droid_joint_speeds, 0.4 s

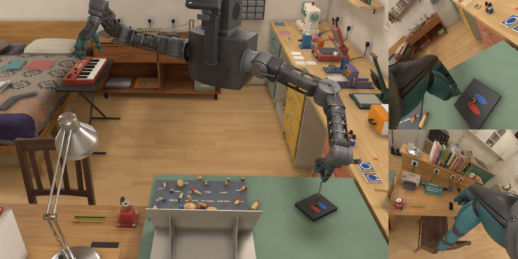R joints 107 79 -66 103 -93 95 -156, 477 -433 609, 0 0 -100, 100 0 0, 96, tips 15 -12 123, 21 106 124, 4 106 125, -13 107 122. L joints -15 79 2 70 96 -108 -163, 270 661 176, 2 0 -100, 79 61 1, 0, tips 17 -38 124, 16 -53 125, 6 -44 65, -11 -42 58. Torso joints 758. Base. Camera 1622 820 1186, -73 -44 -52, -52 86 0

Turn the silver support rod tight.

[0.00, 0.00, 0.00, 0.00, 0.00, 0.00, 0.00, 0.00, 0.000, 0.000, 0.000, 0.000, 0.000, 0.000, 0.000, 0.000, 0.000, 0.000, 0.000, 0.000, -0.06, 0.01, 0.04, 0.00, 0.01, 0.01, 0.00, 1.00, 0.000, 0.000, 0.000, 0.000, 0.000, 0.000, 0.000, 0.000, 0.000, 0.000, 0.000, 0.000, 0.000, 0.000, 0.000, 0.000]
